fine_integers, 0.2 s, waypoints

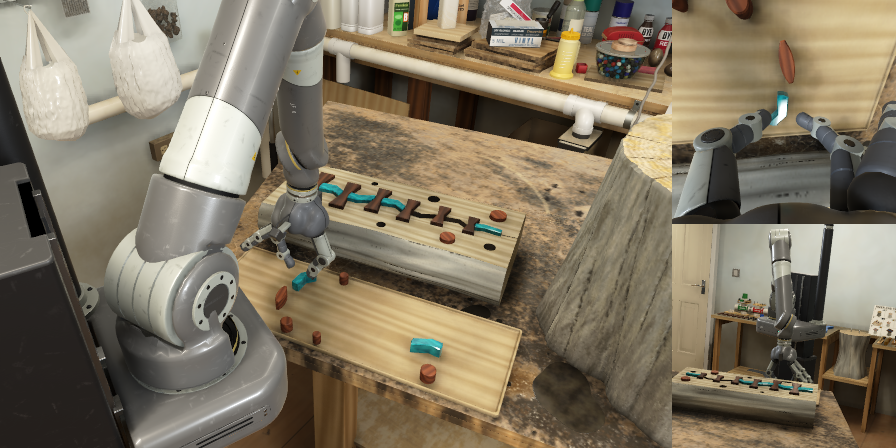R 379 309 60, -3 5 -100, -45 89 6, 33, tips 0 -30 176, 30 124 158, 0 27 178, -30 123 159. Base. Camera -34 -510 794, 43 70 -57, 85 -52 0
37930,30875,6024,7254,-30387,-862,3329,0,-2953,17580,3035,12391,15754,0,2706,17780,-3034,12254,15896,0,0,0

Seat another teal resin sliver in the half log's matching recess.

37936,30892,5910,7244,-30396,-866,2902,0,-2553,17580,3034,12490,15666,0,2306,17780,-3034,12537,15620,-6,0,3
